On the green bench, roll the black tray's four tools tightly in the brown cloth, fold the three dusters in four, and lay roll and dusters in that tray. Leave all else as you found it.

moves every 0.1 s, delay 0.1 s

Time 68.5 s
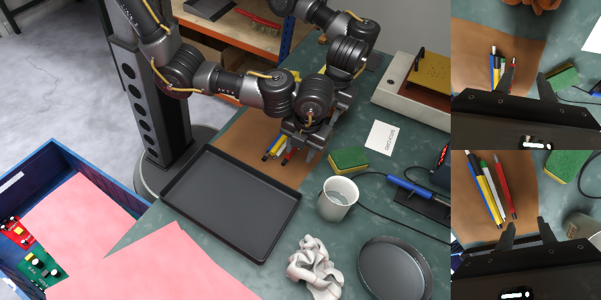C552 R547662377505600507582500442046e472613403 L567661406495600493582500443046e544601470

R502508498 L503508498
R503515496 L506515497500500500497
R504517496 L508517497
R504515497500500500497 L507515497
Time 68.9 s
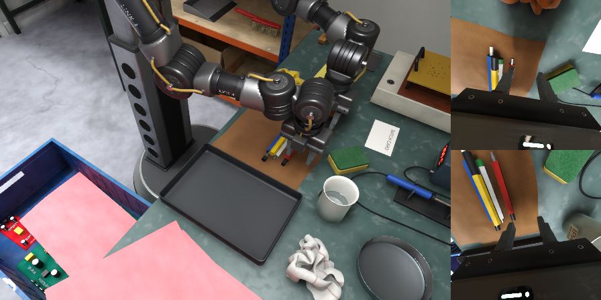C552 R548666376505600507582500442046e473613402 L568665405495600493582500443046e548600472

R502514498500500500497 L505514498
R501514498500500500497 L502514499
R500513499 L501513500
R500511499 L501512501
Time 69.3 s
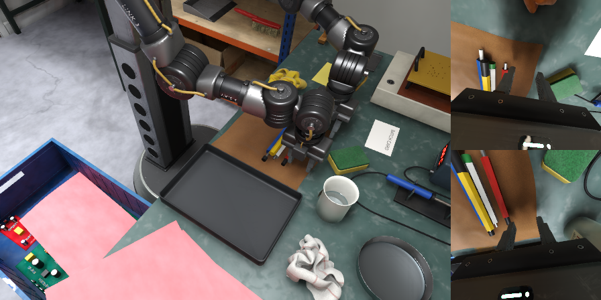C552 R549672375505600507582500442043e474612401 L570672404495600493582500443043e550599472

R500511500 L500511500
R500510500 L500510500
R500509500 L500509500
R500509500 L500508500
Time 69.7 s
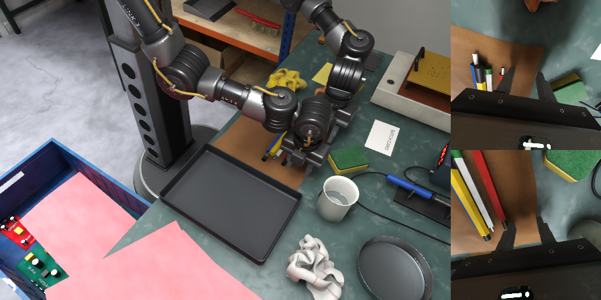C552 R549677375505600507582500442043e475612400 L570676404495600493582500443043e551599472

L500505500
hold
hold
hold
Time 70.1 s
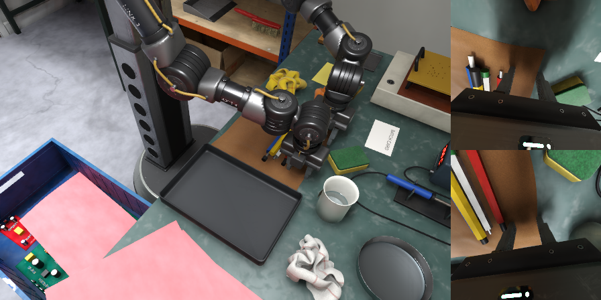C552 R549679375505600507582500442043e475612400 L570678405495600493582500443043e551599472

hold
hold
R499499501
hold
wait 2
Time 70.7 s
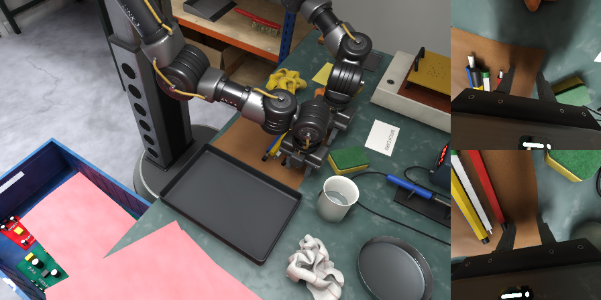C552 R549678376505600507582500442043e474612400 L570678405495600493582500443043e551599472

R501502500 L500502500
R501504500 L500503500
L500502500
hold
hold
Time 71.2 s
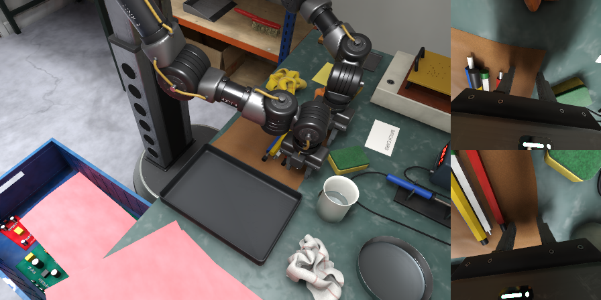C552 R549679376505600507582500442043e475612400 L570679405495600493582500443043e551599472

hold
L500501500
R499502500500500500495 L500501500500500500495
R499502501 L499501500
R498502502501500500493 L498501501500500500493
R497502502501500500495 L497501502500501500494
R497502502500500500493 L497501502500500501493
